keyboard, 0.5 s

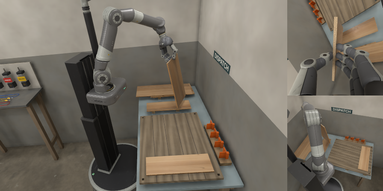R 176 548 1394, 33 93 -18, -80 38 47, 4, tips 0 -16 175, 30 11 177, 0 11 177, -30 12 177. Base. Camera 1041, -5 53 84, 100 9 0

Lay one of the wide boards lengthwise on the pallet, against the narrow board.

> d15 f3 s146 k1 e18 l1 x4
